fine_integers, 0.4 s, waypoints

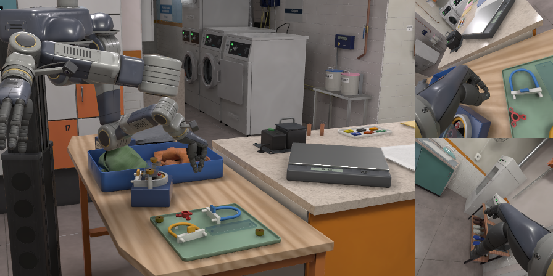R 83 -628 424, 0 -34 -94, 14 -93 34, 96, tips 15 -12 123, 21 106 124, 4 106 125, -13 107 122, -28 104 102. L 413 72 152, 4 -2 -100, -72 -70 -1, 0, tips 15 -38 124, 17 -52 125, 6 -43 74, -10 -40 66, -21 -39 60. Base. Camera 451 -1596 699, 0 97 -26, 100 1 1
8260,-62805,42448,27875,1957,-306,9600,1495,-1205,12306,2110,10566,12424,396,10634,12532,-1254,10670,12162,-2814,10437,10222,41254,7221,15223,28895,-12200,746,0,1517,-3816,12433,1676,-5178,12526,632,-4346,7428,-957,-4020,6626,-2130,-3891,5975,0,0,0

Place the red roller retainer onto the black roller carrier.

8238,-62894,42402,27881,1956,-302,9600,1492,-1200,12307,2112,10562,12425,393,10631,12533,-1256,10666,12164,-2815,10434,10224,40808,6488,13953,28605,-12846,587,1809,1495,-2181,12467,1442,-7254,12570,633,-4350,7442,-960,-4020,6639,-2103,-3858,5961,-17,16,1
